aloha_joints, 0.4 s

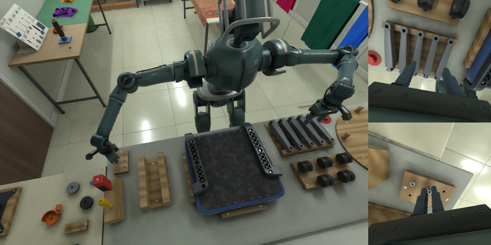R joints 77 90 -104 62 -77 67 -154, 295 -701 53, 0 0 -100, -84 -54 0, 10. L joints 104 76 -96 122 -83 95 -134, 365 326 222, 0 0 -100, 1 -100 0, 60. Torso joints 368. Base. Camera 766 -377 968, -57 8 -82, 18 98 -3
[1.815, 1.330, -1.677, 2.123, -1.454, 1.651, -2.341, 0.55, 1.346, 1.573, -1.806, 1.075, -1.341, 1.167, -2.691, 0.09, 0.368, 0.000, 0.000, 0.000]

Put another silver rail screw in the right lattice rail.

[1.815, 1.330, -1.677, 2.123, -1.454, 1.650, -2.341, 0.55, 1.430, 1.655, -1.656, 1.219, -1.484, 1.362, -2.600, 0.07, 0.368, 0.000, 0.000, 0.000]
